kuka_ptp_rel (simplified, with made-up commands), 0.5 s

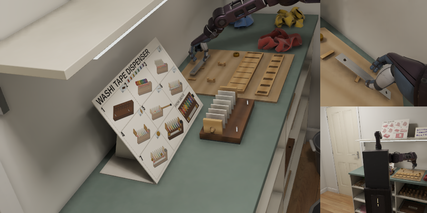R joints 83 43 -112 45 91 -32 29, 655 -394 43, 2 6 -100, 95 -31 0, 30, tips 12 18 105, 20 61 105, 5 61 105, -9 34 55, -18 33 50. Torso joints 661. Base. Camera 530 1129 785, 18 -83 -53, -98 -12 -14

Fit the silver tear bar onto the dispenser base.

PTP_REL {A1 -2.91, A2 -1.11, A3 1.48, A4 -2.54, A5 1.17, A6 1.52, A7 -2.38}
GRIP(30.3)
